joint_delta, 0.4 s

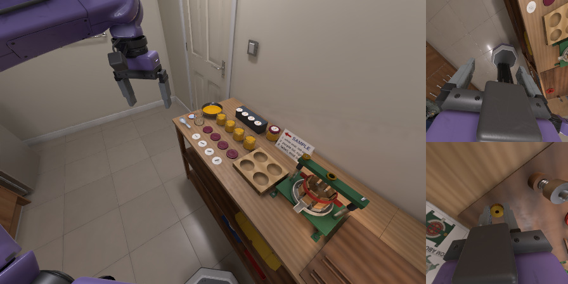R joints 149 79 -94 54 62 -66 65, -42 -802 52, 0 0 -100, -24 97 0, 29. L joints 152 34 48 82 -1 -122 75, 493 226 483, 0 0 -100, 0 -100 0, 94. Torso joints 810. Base. Camera 130 7 708, 70 8 -71, 11 -99 0

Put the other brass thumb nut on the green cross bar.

R522272556787421603052490 L501500500501500500500500 B500500500
